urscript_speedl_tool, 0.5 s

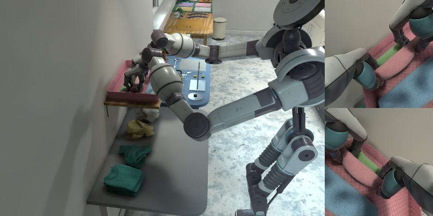R -139 774 1521, -1 100 1, -100 0 -3, 18, tips 22 39 152, 30 76 154, 6 78 154. L -162 779 1362, 0 100 -1, 95 0 -32, 8, tips 21 -40 152, 30 -68 154, 5 -69 154. Base. Camera 1892, -1 56 83, 100 1 0

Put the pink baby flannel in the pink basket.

speedl(in_tool([0.002, -0.010, 0.026, 0.00, 0.00, 0.00]), a=5) # right
rq_move(249) # right
set_thumb([0.000, 0.000, 0.000]) # right
set_index([0.000, 0.000, 0.000]) # right
set_middle([0.000, 0.000, 0.000]) # right
speedl(in_tool([0.003, 0.010, 0.025, 0.00, 0.00, 0.00]), a=5) # left
rq_move(255) # left
set_thumb([0.000, 0.000, 0.000]) # left
set_index([0.000, 0.000, 0.000]) # left
set_middle([0.000, 0.000, 0.000]) # left
set_base([0.000, 0.000, 0.000])
